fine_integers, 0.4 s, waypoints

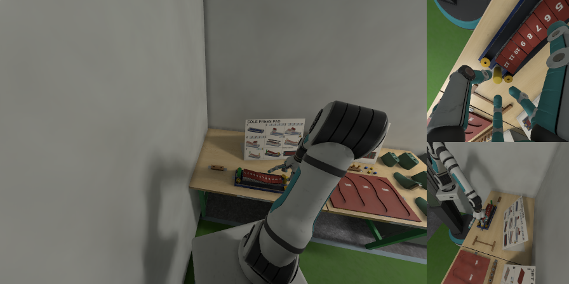R 378 -372 919, 1 -1 -100, 78 -63 1, 46, tips 0 -31 147, 109 -36 131, 18 25 146, -18 25 147, -112 -36 130. Base. Camera 22 166 1634, 70 -16 -69, -23 -97 0
37849,-37170,91936,28198,13512,-8,4551,0,-3086,14658,10921,-3571,13082,1797,2491,14631,-1812,2476,14665,-11179,-3620,12962,0,0,0

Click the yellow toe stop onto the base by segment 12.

37802,-37168,98054,28319,13573,-42,4587,0,-3120,14647,11137,-3639,12876,1753,2427,14644,-1829,2522,14661,-11146,-3601,12966,4,-4,-1
